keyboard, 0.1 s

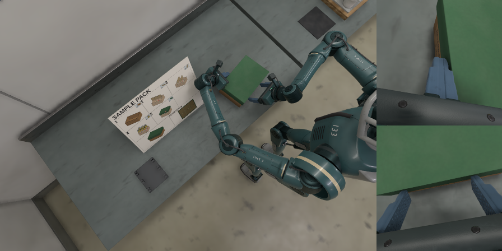R 344 1032 396, -43 83 35, 64 0 77, 90. L 202 1043 495, 65 60 46, 61 -5 -79, 0. Base. Camera 1121, 0 98 21, 100 0 0

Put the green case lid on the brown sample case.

-
